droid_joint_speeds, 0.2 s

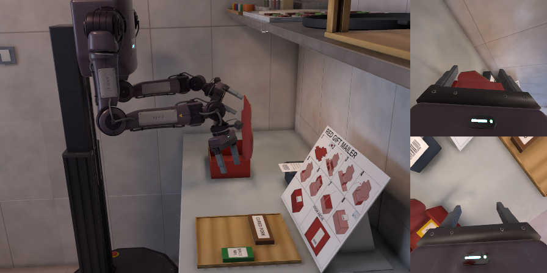R joints -2 14 -18 98 12 -82 44, 477 -227 106, 24 -17 -96, -59 -80 0, 83. L joints -10 -9 20 106 -41 -33 62, 552 198 222, 84 -31 -44, 22 -55 81, 95. Torso joints 903. Base. Camera 347 -1557 680, 3 94 -33, 100 -4 -3

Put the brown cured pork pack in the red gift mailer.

[-0.09, 0.06, 0.41, -0.04, 0.20, 0.07, 0.13, 0.24, 0.00, 0.00, 0.00, 0.00, 0.00, 0.00, 0.00, 0.13, 0.000, 0.000, 0.000, 0.00]
